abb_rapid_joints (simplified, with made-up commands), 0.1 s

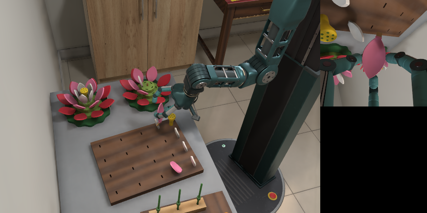R joints 11 -2 111 -19 -109 7, 427 -159 157, 53 -49 -69, 75 -11 65, 48, tips 0 -33 152, 29 17 152, -27 15 152. Torso joints 779. Base. Camera 913 504 1057, -40 -55 -74, -83 56 3
MoveAbsJ [10.9,-1.6,110.5,-19.4,-109.2,6.8], v10, fine, tool0;
g_MoveTo 48.1;
Set_thumb [0.0,-32.6,152.5];
Set_index [29.2,16.9,152.5];
Set_middle [-26.6,15.4,151.8];
Set_torso [779.0];
Set_base [0.0,0.0,0.0];

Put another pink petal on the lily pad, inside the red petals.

MoveAbsJ [13.1,-1.1,111.4,-13.8,-110.4,20.7], v300, fine, tool0;
g_MoveTo 45.8;
Set_thumb [0.0,-30.8,152.1];
Set_index [26.9,15.7,152.2];
Set_middle [-26.8,15.3,152.0];
